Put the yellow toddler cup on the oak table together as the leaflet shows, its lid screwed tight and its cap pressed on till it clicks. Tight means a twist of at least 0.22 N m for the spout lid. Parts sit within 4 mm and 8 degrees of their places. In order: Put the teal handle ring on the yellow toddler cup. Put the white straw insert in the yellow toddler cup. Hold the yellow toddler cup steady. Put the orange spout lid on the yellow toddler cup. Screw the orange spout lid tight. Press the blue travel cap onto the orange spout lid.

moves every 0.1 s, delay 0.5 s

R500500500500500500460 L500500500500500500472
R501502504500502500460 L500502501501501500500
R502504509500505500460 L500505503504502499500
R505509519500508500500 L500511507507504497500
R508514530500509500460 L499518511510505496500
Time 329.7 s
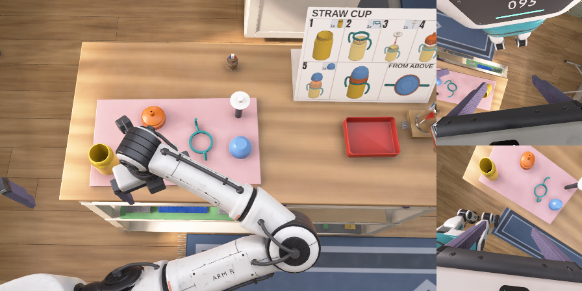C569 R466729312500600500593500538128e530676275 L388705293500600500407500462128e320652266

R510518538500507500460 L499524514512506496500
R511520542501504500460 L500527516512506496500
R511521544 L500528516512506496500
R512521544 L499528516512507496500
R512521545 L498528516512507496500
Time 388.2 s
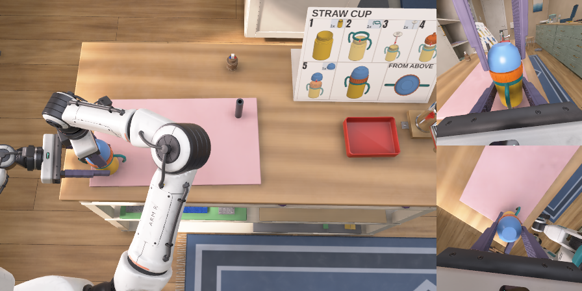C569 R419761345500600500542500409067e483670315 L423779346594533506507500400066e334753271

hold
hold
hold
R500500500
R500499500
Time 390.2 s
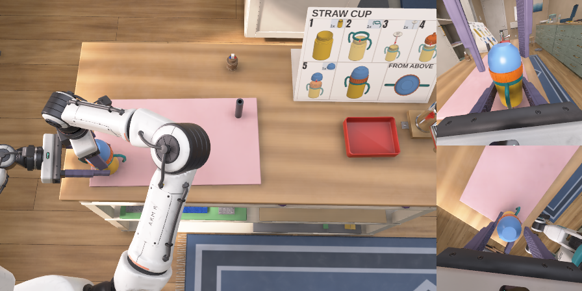C569 R419760345501600500542500409084e483669315 L423779346594533506507500400066e334753271

R500468499e498490493 L480493498
R500479500e498494496 L470488497
R500489500 L461483497
R499495500 L458480496
L461480496
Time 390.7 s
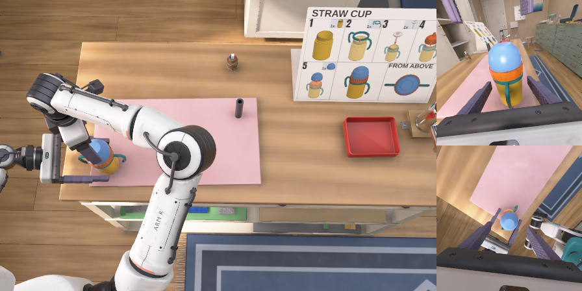C569 R419740346500600500542500409100e485666312 L422779346594533506507500400100e334753271

L472486497
L484491498
L494496499
L498499500
hold
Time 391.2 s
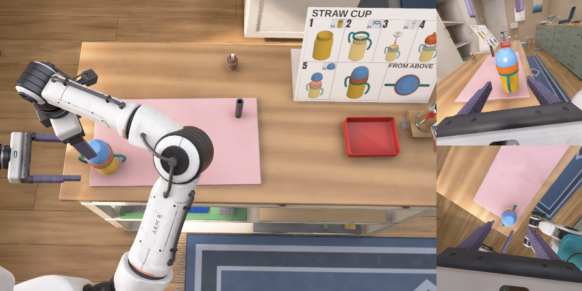C569 R418732345501600500542500409100e485663310 L403770344594533507507500400100e322752268

hold
hold
hold
hold
hold
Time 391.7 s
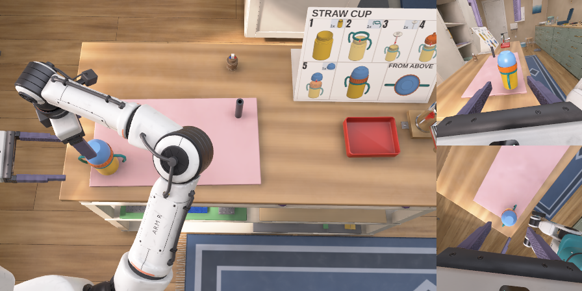C569 R419732345501600500542500409100e484663310 L396767344594532506507500400100e316751266

hold
hold
hold
hold
hold
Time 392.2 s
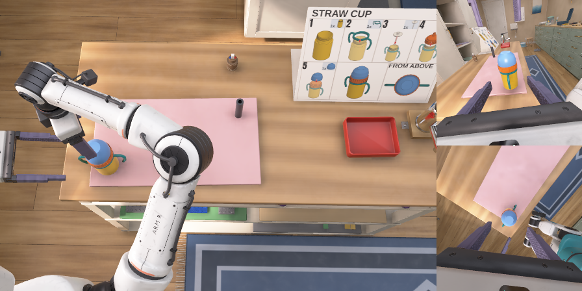C569 R419732345501600500542500409100e484663310 L396767344594532506507500400100e316751266

hold
hold
hold
hold
hold
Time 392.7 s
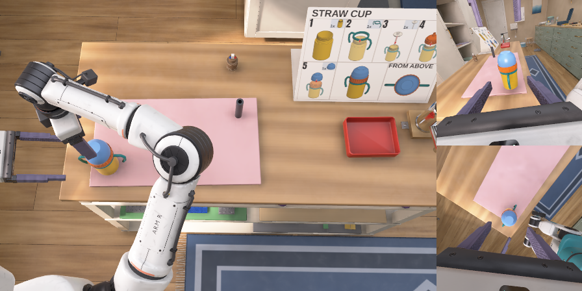C569 R419732345501600500542500409100e484663310 L396767344594532506507500400100e316751266

done
